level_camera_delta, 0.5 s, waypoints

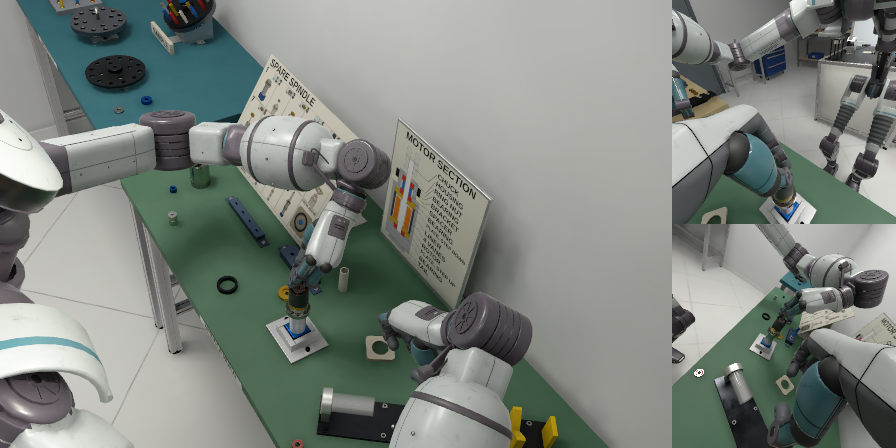R 177 924 612, 0 100 0, -50 -1 87, 27, tips 24 25 133, 25 91 135, 9 54 93. L -13 952 812, -43 90 -2, 1 2 100, 0, tips 22 -48 153, 25 -66 155, 9 -56 79. Base. Camera 1143, 5 70 71, 100 -7 0

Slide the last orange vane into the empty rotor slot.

R500500500500500500501t500500500i500500501m500500500 L500505500t502494498i501508498m500500500 B500500500
